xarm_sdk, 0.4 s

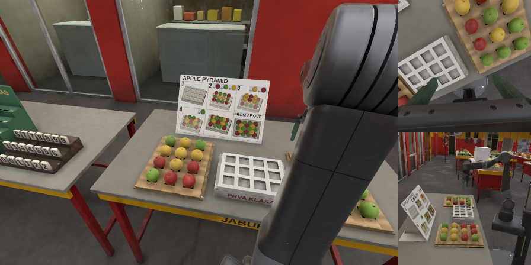R 508 9 236, 0 0 -100, 0 -100 0, 110. Base. Camera -96 49 626, 67 45 -59, 56 -83 0
arm.set_servo_cartesian([507.9, 9.4, 235.6, 180.0, 0.1, 0.0])
arm.set_gripper_position(850)
base.move(0.0, 0.0, 0.0)

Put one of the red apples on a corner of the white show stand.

arm.set_servo_cartesian([523.3, 6.5, 218.0, 179.3, 0.3, -2.0])
arm.set_gripper_position(541)
